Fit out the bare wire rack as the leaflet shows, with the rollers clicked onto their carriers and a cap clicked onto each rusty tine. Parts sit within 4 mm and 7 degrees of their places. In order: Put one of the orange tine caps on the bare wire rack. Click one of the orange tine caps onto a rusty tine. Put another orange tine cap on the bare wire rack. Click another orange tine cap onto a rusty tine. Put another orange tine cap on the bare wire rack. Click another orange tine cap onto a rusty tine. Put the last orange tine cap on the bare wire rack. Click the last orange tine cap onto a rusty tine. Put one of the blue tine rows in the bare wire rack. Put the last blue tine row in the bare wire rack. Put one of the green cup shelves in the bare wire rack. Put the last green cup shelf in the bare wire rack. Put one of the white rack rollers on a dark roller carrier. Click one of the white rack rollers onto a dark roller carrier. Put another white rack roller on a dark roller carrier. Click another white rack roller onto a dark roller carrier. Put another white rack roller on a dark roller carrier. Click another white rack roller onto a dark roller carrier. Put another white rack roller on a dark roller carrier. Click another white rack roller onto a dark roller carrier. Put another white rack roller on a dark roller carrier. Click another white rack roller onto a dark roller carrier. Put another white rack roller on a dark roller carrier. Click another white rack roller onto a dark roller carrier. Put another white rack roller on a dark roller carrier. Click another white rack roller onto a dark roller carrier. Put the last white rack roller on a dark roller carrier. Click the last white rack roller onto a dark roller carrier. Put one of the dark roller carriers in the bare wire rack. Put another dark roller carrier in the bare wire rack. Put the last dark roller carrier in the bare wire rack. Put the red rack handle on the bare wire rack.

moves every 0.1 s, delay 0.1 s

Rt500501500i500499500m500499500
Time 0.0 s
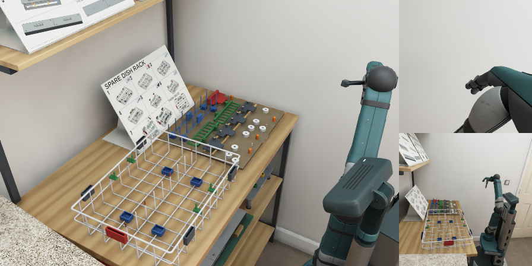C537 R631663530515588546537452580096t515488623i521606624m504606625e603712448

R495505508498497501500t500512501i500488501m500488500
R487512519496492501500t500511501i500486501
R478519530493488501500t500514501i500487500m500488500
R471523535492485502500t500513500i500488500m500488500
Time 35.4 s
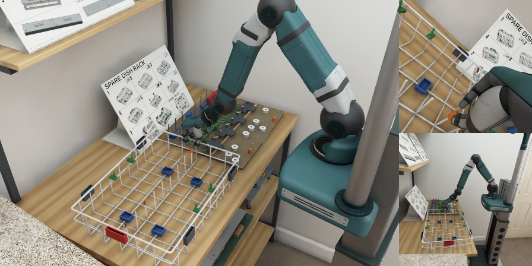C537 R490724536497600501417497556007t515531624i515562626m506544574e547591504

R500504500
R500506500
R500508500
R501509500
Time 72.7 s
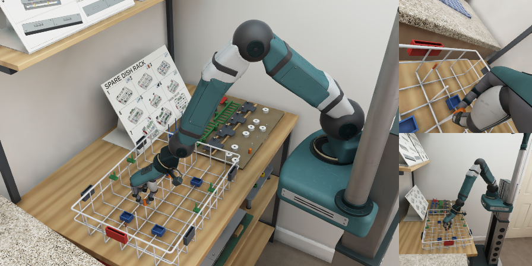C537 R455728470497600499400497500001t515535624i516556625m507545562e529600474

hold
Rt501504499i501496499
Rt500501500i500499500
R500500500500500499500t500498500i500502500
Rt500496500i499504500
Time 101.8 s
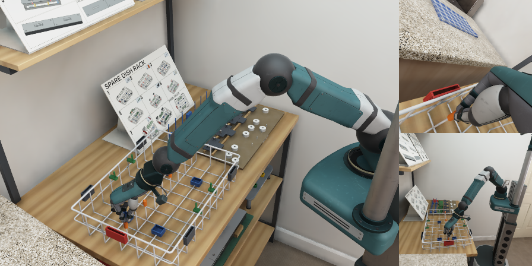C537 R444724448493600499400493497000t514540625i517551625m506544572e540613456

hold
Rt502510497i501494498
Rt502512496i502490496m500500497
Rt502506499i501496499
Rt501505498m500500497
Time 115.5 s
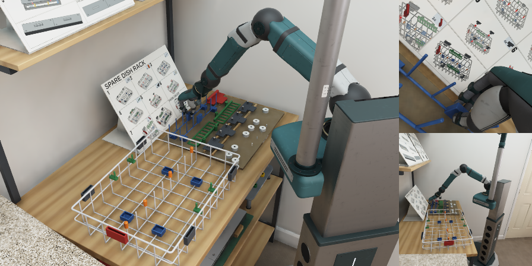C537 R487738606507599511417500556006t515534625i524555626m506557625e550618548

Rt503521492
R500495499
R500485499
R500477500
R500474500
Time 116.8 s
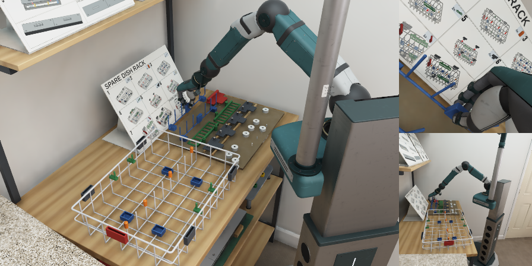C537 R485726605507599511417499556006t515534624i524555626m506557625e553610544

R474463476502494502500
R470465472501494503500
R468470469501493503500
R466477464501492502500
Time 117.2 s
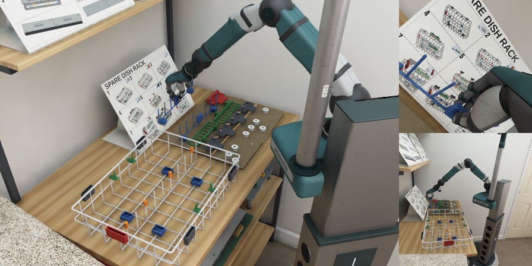C537 R473710594502599514412495548006t515534624i524555626m506557625e553603536

R465483461501491503500
R465489459501492503500
R466494457501492503500
R468498455501491503500
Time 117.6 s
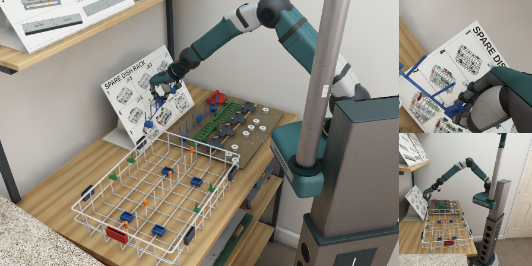C537 R459704579497599515408491537006t515534624i524555626m506557625e550601529

R469499454501491503500
R470499453501491503500
R472500452500491503500
R474500452500492503500
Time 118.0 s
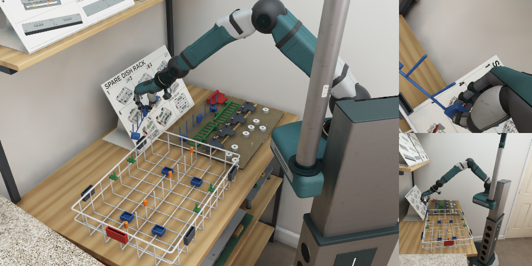C537 R446704561491598516404487525006t515534624i524555626m506557625e545602522

R477500453500492503500t504521492
R481499459500493503500
R485499466500494502500
R491499480
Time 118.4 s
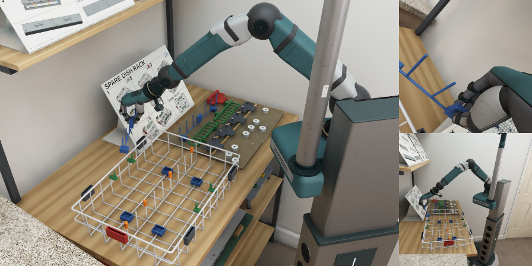C537 R437704544486598516403483515006t515534624i524555626m506557625e541603515

R497500491
R500500498
hold
hold
B496500496
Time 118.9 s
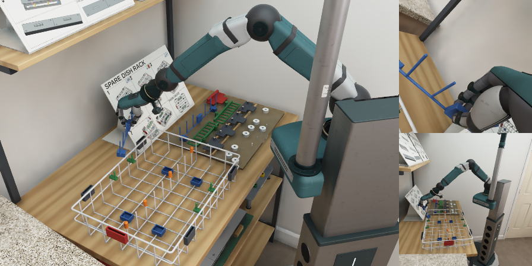C537 R436704540485598515402483513006t515534624i524555626m506557625e540604513

B488500489
B478500481
B469501473
R501499499 B460501464
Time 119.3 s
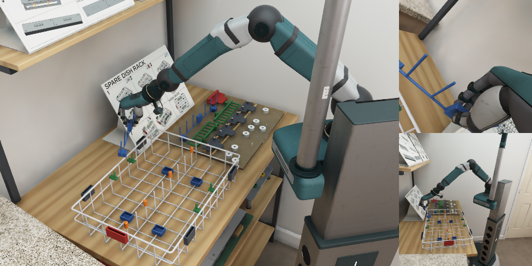C537 R438704540486598515403483516006t515534624i524555626m506557625e542604510

R501499501 B452502458
B445502453
R501499499 B440503448
B435504444
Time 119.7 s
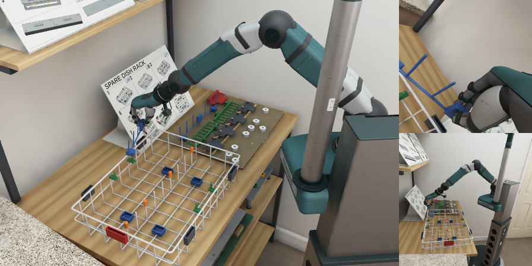C537 R449704541487598517405483527006t515534624i524555626m506557625e548604499

B431504440
R500499500 B428504440
B425504438
B425505437
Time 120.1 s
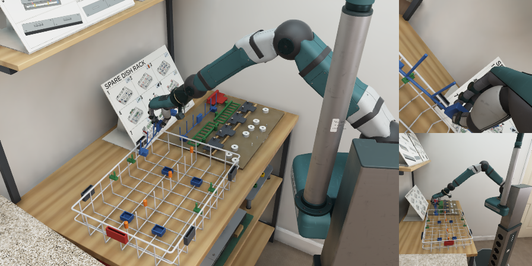C537 R464704539490598519411483542006t515534624i524555626m506557625e556604481

B426505437
B429504439
B432504444
B436504446
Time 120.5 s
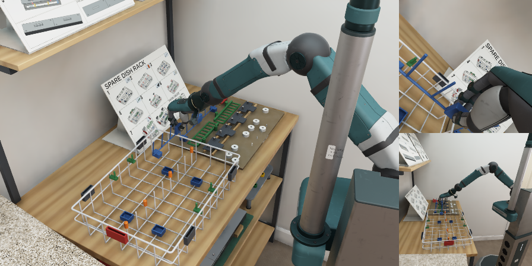C537 R481703534494598520420483558006t515534624i524555626m506557625e560604460

B441503451
B448503458
B456502463
B464502470
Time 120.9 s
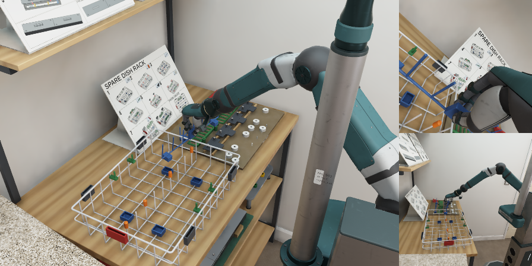C537 R493703527497598521429483569006t515534624i524555626m506557625e560604443

R500500501 B472501478
B481501485
R499500499 B491501493
hold
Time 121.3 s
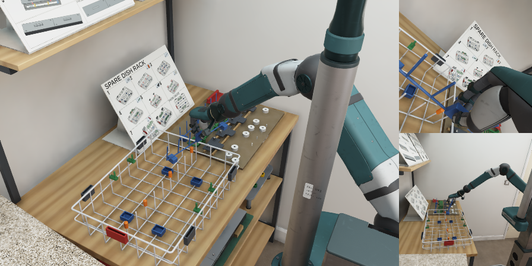C537 R498703523499598521434483573006t515534624i524555626m506557625e560604435

hold
hold
hold
hold
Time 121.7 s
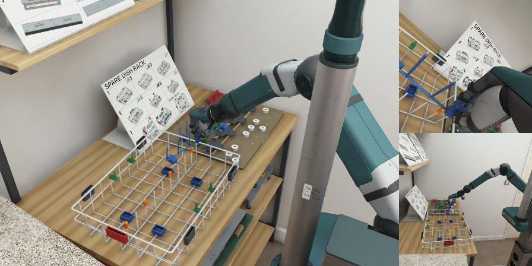C537 R498704523498598521434483574006t515534624i524555626m506557625e559604434

hold
hold
hold
R486500494500497500500 B500500500
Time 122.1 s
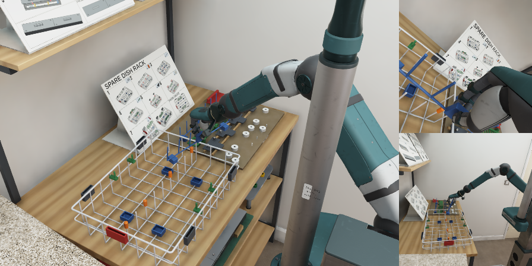C537 R498704523499598521435483574006t515534624i524555626m506557625e560604434

R470502488500495500500
R459508482500493500500
R456513480501492500500
R456518478501492500500
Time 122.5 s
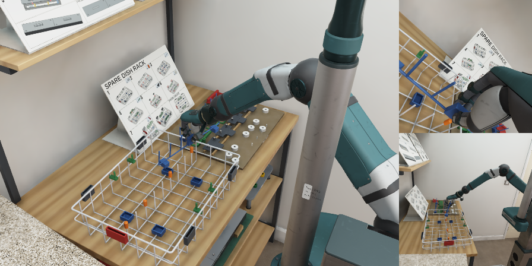C537 R488705519497598521430483570006t515534624i524555626m506557625e555606433

R456520477501492501500
R457522475500493501500
R459523474500493500500
R461523473501492500500
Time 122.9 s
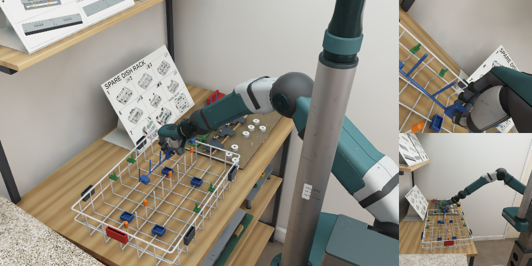C537 R470713510495598521423483561006t515534624i524555626m506557625e546614432

R463524474501493501500
R472527480500495501500
R483529487500497500500
R492528494
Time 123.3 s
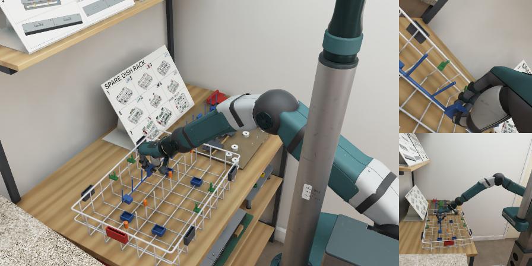C537 R456724501493598521418482554006t515534624i524555626m506557625e538623430

R497523497
R500514498
hold
hold
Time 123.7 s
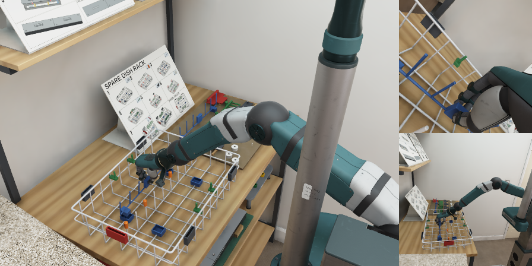C537 R454733499493598521417483553006t515534624i524555626m506557625e535630431

R500499500
R500500500
R500503500
R501505500501500501500
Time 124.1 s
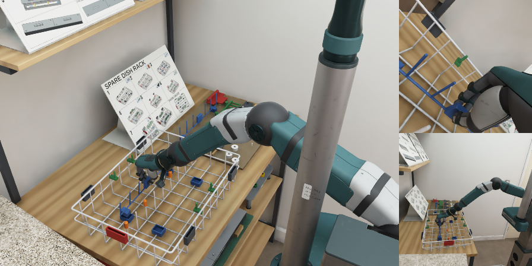C537 R454734499493597521417482553006t515534624i524555626m506557625e535630431

R501506500
R501504500
R500502500
hold
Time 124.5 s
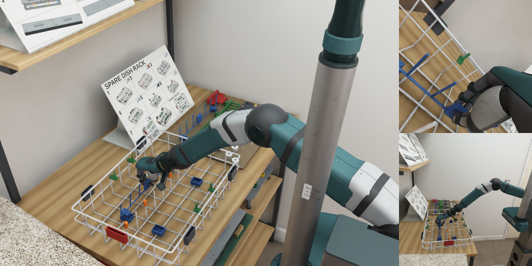C537 R454736499492597522417481553006t515534624i524555626m506557625e535632432

hold
hold
R501500499
R502500498
R504500498
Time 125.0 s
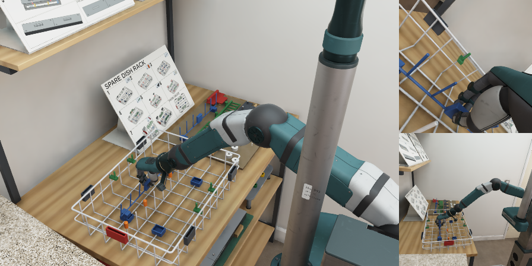C537 R454736499492597522417481553006t515534624i524555626m506557625e535632432

R504500498
R502501499499500499500
R500502500499500498500
R499503501498500497500
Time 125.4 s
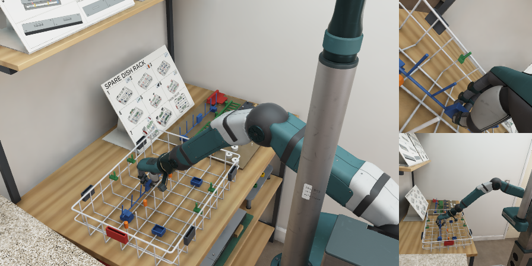C537 R455736499492597521417482553006t515534624i524555626m506557625e535631432

R498503501497500497500
R499502501498500497500
hold
hold
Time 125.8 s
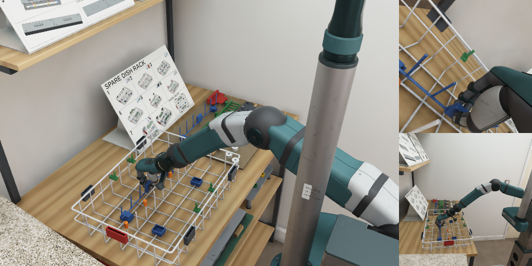C537 R454738499496598518416487553006t515534624i524555626m506557625e534634432

R500499500499500499500
R499500501498500498500
R499500501498500497500
R499500501498500497500t505521493m499490495
